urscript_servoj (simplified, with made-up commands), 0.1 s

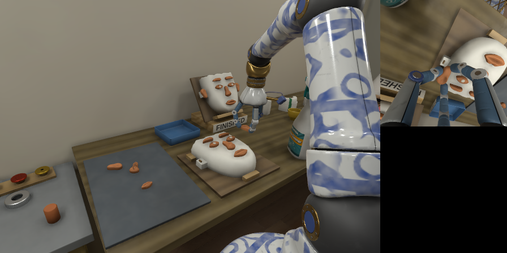R joints 44 29 4 87 -2 64 -118, 438 -326 101, 0 1 -100, 20 98 1, 31, tips 0 -10 147, 21 12 147, -32 20 146. Torso joints 542. Base. Camera 43 309 431, 68 -60 -42, -66 -75 1
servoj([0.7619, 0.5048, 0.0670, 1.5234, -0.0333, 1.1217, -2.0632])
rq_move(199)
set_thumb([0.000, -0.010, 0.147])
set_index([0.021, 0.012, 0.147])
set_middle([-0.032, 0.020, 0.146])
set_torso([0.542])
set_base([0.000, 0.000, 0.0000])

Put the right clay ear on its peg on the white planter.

servoj([0.7481, 0.5226, 0.0511, 1.5722, -0.0344, 1.0448, -2.0002])
rq_move(226)
set_thumb([0.000, -0.007, 0.145])
set_index([0.016, 0.009, 0.145])
set_middle([-0.028, 0.017, 0.146])
set_base([0.000, 0.000, -0.0001])
